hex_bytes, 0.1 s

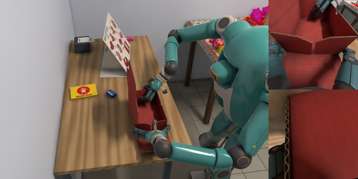R 36 889 1035, -66 73 -20, 12 -16 -98, 20, tips 0 -28 129, 12 11 129, -12 8 129. L 77 892 822, -14 45 88, 99 0 15, 126, tips 0 85 139, 12 -86 139, -12 -84 140. Base. Camera 915, 0 62 78, 100 0 0

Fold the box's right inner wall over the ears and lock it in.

7F08067EE7F980F7FED3C80083D80E80082880E80084580D80A7FF7FE800800800000800800800800800800800800800800800800
